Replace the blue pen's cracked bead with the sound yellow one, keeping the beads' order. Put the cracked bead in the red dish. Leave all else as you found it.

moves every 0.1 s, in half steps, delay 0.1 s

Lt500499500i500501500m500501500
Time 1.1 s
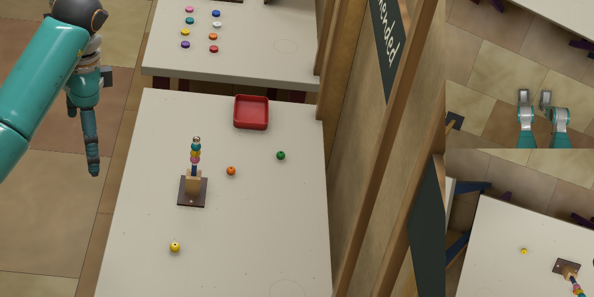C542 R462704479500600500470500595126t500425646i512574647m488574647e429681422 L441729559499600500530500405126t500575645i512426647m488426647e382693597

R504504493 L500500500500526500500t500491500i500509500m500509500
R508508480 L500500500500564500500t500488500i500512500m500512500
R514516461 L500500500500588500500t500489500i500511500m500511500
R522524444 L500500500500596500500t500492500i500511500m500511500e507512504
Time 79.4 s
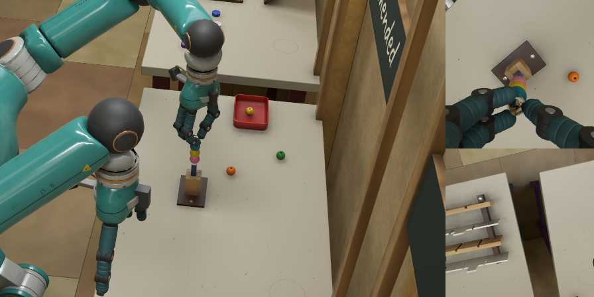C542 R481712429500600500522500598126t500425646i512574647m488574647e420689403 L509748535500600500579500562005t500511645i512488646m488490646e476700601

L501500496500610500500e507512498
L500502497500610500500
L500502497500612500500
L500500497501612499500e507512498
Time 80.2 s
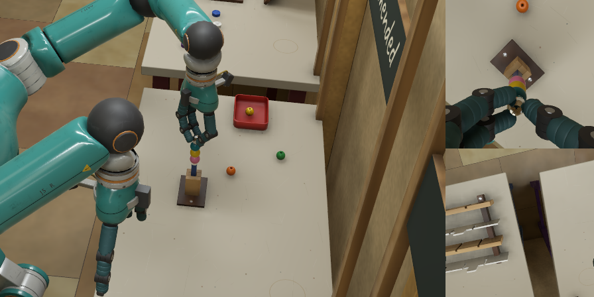C542 R481712429500600500522500598126t500425646i512574647m488574647e420689403 L509748534500600500555500417005t500511646i512489647m488490646e480707600

L497502500500612500500
L497502500500610500500e504510501
L497502500501612499500
L497502500501612499500
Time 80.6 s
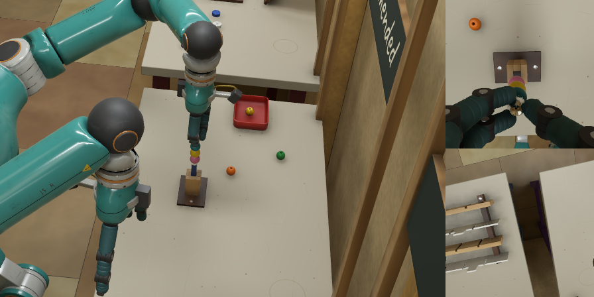C542 R481712429500600500522500598126t500425646i512574647m488574647e419689403 L509748534500600500475500403005t500511646i512489647m488490646e481709600

L499502501500612500500
L497502503500612500500e503510503
L497502503500610500500
L500500503500610500500e501506501
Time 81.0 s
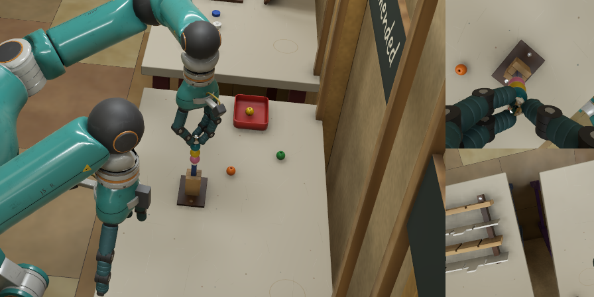C542 R481712429500600500522500598126t500425646i512574647m488574647e419689403 L508748535500600500412500453005t500511646i512489647m488490646e482712600

L501502501501612499500e496492502
L500502503501610499500
L500500503500610500500
L503502503500612500500
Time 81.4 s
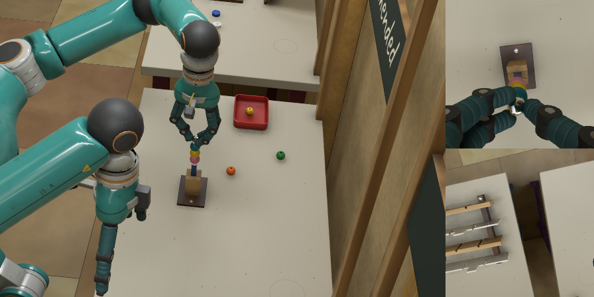C542 R481712429500600500522500598126t500425646i512574647m488574647e420689403 L508748535500600500405500533005t500511646i512489647m488490646e482712601

L503502503500604500500e504508498
L501502501500564500500
L500502500500524500500
Lt500494497i500505498m500504498
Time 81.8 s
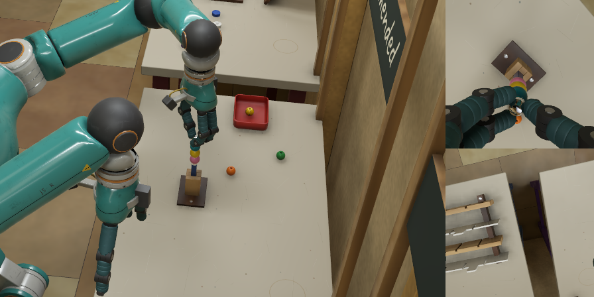C542 R481712429500600500522500598126t500425646i512574647m488574647e419689403 L508748536500600499440501580005t500511646i512489647m488490646e482714601

hold
Lt500495498m500504499
Lt500498500i500502500m500501500
Lt500501500i500499500m500499500
Lt500502500i500498500m500498500
L500502500500498500500t500503500i500496500m500497500
L500502500500496500500t500504500i500496500m500496500
L500500500500488500500i500496500m500496500
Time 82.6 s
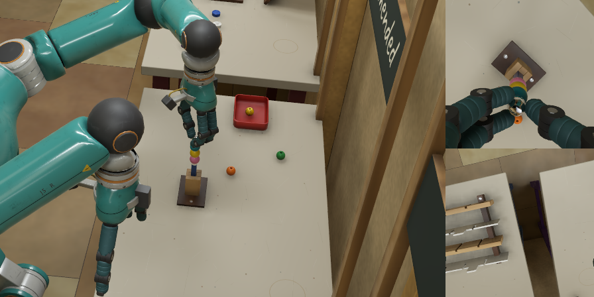C542 R481712429500600500522500598126t500425646i512574647m488574647e419689403 L508748536500600500440500580009t500514646i512487647m488488646e483714601

L500498500500452500500i500498500
L499498499500412500500
L500500497500394500500i500501500e494486500
L500500497500388500500
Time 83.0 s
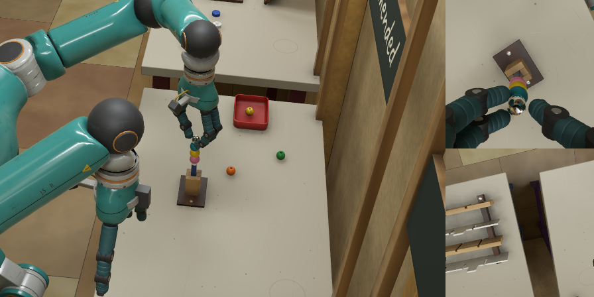C542 R481712429500600500522500598126t500425646i512574647m488574647e419689403 L508748535500600500417500555016t500517646i512483647m488484646e482714601

L501500499499388501500
L501500499499388501500e494486500
L501500499500390500500
L500498497500388500500
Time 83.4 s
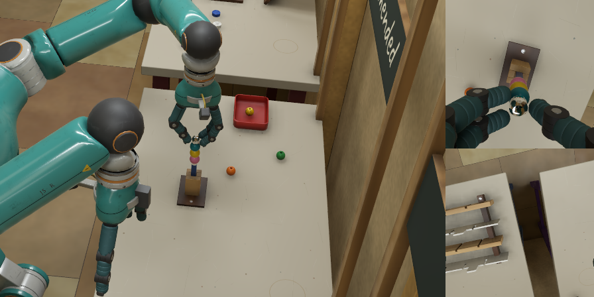C542 R481712429500600500522500598126t500425646i512574647m488574647e419689403 L508748535500600500403500476015t500517646i512484647m488484646e481711601

L500500497500388500500e494488500
L501500499500390500500
L503500500500388500500
L503500500497388500500e492482500
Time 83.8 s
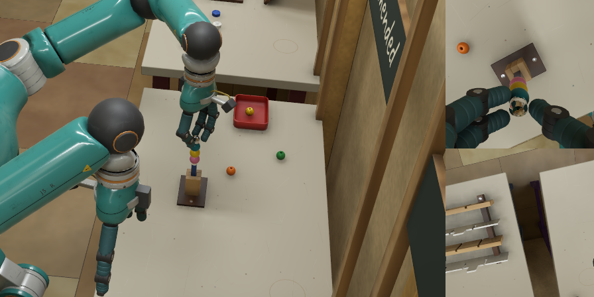C542 R481712429500600500522500598126t500425646i512574647m488574647e420689403 L508748535500600500452500412015t500517646i512484647m488484646e480708600

L501500499499390499500
L501498501500390500500
L501500501499388501500
L501500501499390501500e492484500
